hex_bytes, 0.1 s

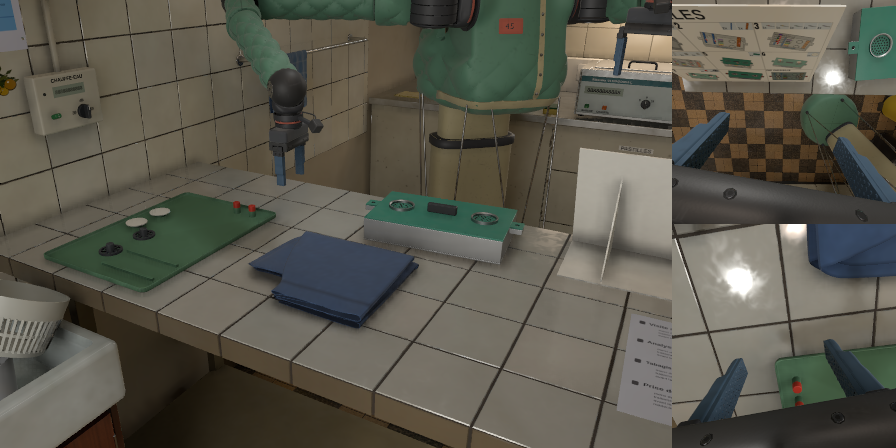R -111 455 1352, 1 100 0, -42 0 -91, 82. L 627 191 1200, 0 100 0, -74 0 67, 110. Base. Camera 589, 0 40 92, 100 0 0

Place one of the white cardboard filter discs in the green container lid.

6AC85C82380080080041B8007FC802800800800000800800800
